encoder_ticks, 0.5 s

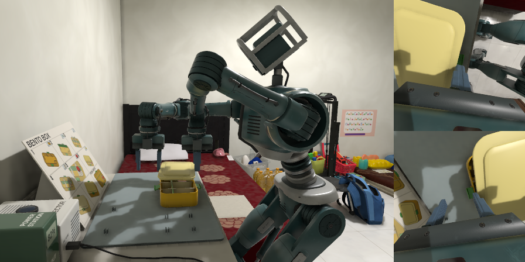R joints 87 16 -85 83 -94 94 -18, 494 -29 118, 2 0 -100, -99 10 -2, 62. L joints 118 9 -114 115 -69 63 0, 316 -12 116, -2 0 -100, -100 9 2, 0. Torso joints 303. Base. Camera 451 1020 422, -13 -98 -16, -99 12 1
3039,2229,1085,2988,975,3118,1844,62,3388,2149,754,3355,1261,2760,2044,0,303,0,0,2048

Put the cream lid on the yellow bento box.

3023,2188,1073,2961,969,3101,1795,64,3382,2148,724,3367,1226,2731,2118,0,303,0,0,2048
